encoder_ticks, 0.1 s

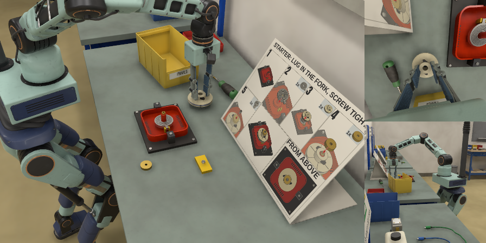R joints 81 57 70 98 -57 69 -83, 444 -300 53, 0 0 -100, -100 4 0, 34. Torso joints 328. Base. Camera -156 -1090 729, 43 65 -63, 83 -55 0
2973,2695,2849,3163,1395,2833,1106,34,328,0,0,2048

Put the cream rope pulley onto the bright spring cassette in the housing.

2998,2661,2883,3155,1432,2868,1082,29,327,0,0,2048
